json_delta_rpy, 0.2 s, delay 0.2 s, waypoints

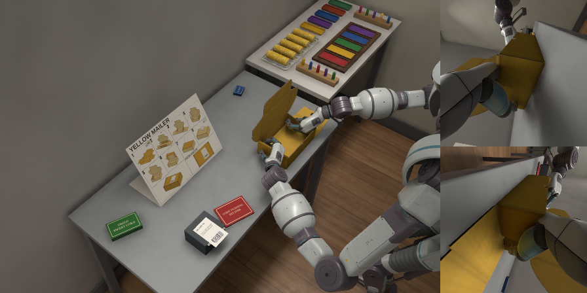R 679 -240 34, 85 -21 -49, 18 98 -10, 0, tips 22 48 152, 31 66 154, 6 64 152. L 714 -9 41, 74 -38 -56, 14 90 -42, 14, tips 18 -44 151, 30 -77 154, 7 -80 155. Base. Camera 242 1212 1528, 33 -57 -75, -87 -50 0

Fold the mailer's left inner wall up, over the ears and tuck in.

{"right": {"position": {"x": 1.7, "y": -1.1, "z": -11.3}, "rotation": {"roll": -0.5, "pitch": -3.5, "yaw": 0.6}, "thumb": {"thumb_x": 3.1, "thumb_y": 28.1, "thumb_z": -12.1}, "index": {"index_x": -1.9, "index_y": -18.9, "index_z": -8.5}, "middle": {"middle_x": 0.4, "middle_y": -4.9, "middle_z": -2.4}}, "left": {"position": {"x": 2.7, "y": -0.7, "z": -12.0}, "rotation": {"roll": 3.7, "pitch": -3.9, "yaw": 1.2}, "grip": 0.00, "thumb": {"thumb_x": 6.3, "thumb_y": -22.2, "thumb_z": -8.5}, "index": {"index_x": -0.3, "index_y": 17.5, "index_z": -5.8}, "middle": {"middle_x": -0.1, "middle_y": 10.9, "middle_z": -4.4}}, "base": {"forward": 0.0, "left": -0.1, "turn_left": -0.1}}
